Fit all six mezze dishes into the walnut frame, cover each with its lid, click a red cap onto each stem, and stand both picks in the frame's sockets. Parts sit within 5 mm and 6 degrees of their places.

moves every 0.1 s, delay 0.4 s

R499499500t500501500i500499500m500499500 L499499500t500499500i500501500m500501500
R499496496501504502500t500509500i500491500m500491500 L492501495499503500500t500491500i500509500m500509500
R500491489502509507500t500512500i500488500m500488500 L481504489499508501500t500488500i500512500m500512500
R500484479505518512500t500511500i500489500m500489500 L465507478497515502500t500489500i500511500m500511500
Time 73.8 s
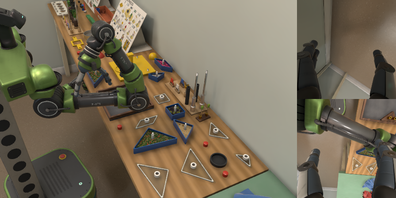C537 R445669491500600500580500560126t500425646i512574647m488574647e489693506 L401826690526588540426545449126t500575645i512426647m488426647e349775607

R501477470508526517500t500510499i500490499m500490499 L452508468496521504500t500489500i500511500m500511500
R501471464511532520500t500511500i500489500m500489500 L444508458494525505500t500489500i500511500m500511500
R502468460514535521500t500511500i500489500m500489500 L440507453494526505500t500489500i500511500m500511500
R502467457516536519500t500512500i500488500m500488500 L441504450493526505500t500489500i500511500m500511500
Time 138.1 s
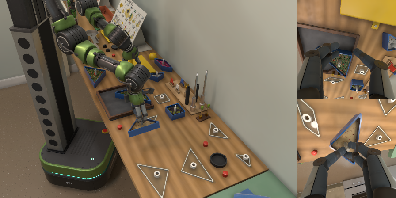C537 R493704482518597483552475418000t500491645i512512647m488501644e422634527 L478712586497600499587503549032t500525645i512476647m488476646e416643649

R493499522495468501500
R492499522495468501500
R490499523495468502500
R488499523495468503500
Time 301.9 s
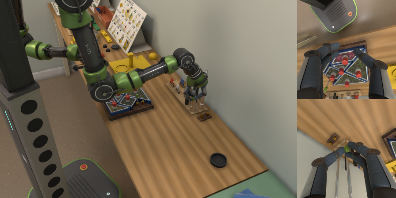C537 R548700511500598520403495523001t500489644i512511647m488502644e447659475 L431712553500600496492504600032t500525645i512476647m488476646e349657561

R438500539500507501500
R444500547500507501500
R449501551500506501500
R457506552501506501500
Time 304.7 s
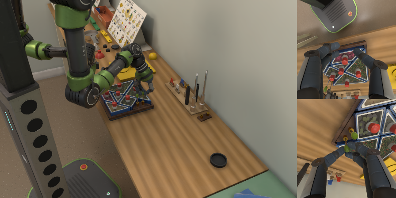C537 R496716542497599512410492544000t500489644i512511647m488502644e440659468 L431712553500600496492504600032t500525645i512476647m488476646e349657561

hold
Rt500504499i500491496 L498495510t500504500i500496500m500496500
R499501500499501500500t500501499i500497499 L496490522t500512500i500489500m500488500
Rt500499500i500501500m500501500 L494483539t500511500i500489500m500489500
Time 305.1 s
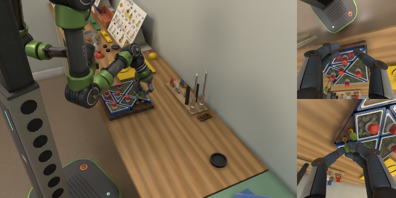C537 R496716542497599512410492544001t500489645i512511647m488502644e440659468 L431712553501600496492504600032t500525645i512476647m488476646e349657561

Rt500498500i500503500m500502500 L492479551
Rt500497500i500504500m500504500 L491475560
Rt500496500i500504500m500505500 L490473564
R500499499t500488500i500512500m500517502 L490472565
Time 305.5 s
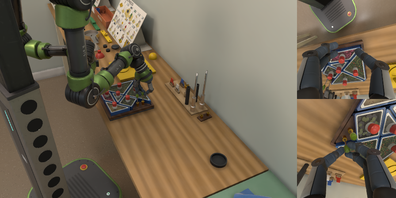C537 R496716542497599511411492544002t500488645i512511647m488502644e441659468 L430709559500600496492504600049t500534646i512468647m488468647e347656560

R500497499t500480501i500519500m500524503 L490473565
R500486499t500481501i500519500m500525503 L491474563
R501473498m500518501 L491475559
R508463492499502500500m500511500 L493479548
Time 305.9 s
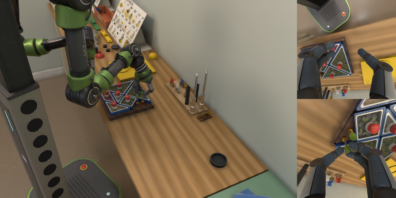C537 R496716542497599511411492544013t500482645i512517647m488509644e441659468 L427701580501600495492505600054t500536645i512465647m488465646e344656551

R516463484497505500500 L494484536
R530474472495510500500 L496491520
R539487464493513501500
R539496464493513501500
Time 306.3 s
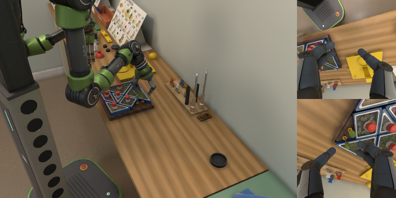C537 R497709542497599511411492545052t500464646i512535647m488533647e441659468 L425692601501600495492505600055t500536645i512465647m488465646e352657546

R531500471494510500500
R518501482496506500500
hold
R502499497 L499499500
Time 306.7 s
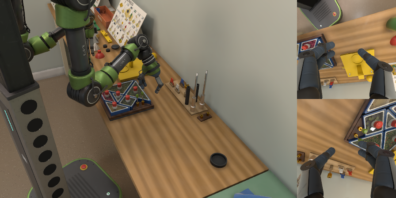C537 R506702533497600506417494555055t500464646i512535647m488536647e441659471 L424690606501600496492504600055t500536645i512465647m488465646e355657546

hold
hold
hold
hold
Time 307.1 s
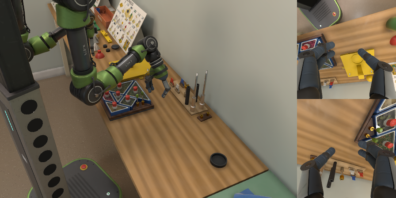C537 R513703527497600502421496561055t500464646i512535647m488536647e443659473 L424690606500600496492504600055t500536645i512465647m488465646e355657546

hold
hold
hold
hold
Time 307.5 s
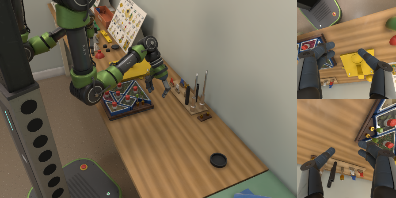C537 R513703527497600502421496561055t500464646i512535647m488536647e443659473 L424690606500600496492504600055t500536645i512465647m488465646e355657546

hold
hold
hold
hold
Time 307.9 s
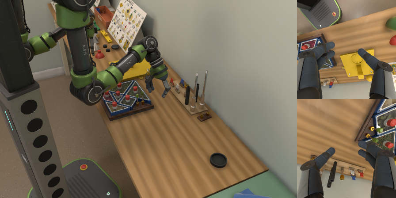C537 R513703527497600502421496561055t500464646i512535647m488536647e443659473 L424690606500600496492504600055t500536645i512465647m488465646e355657546

done
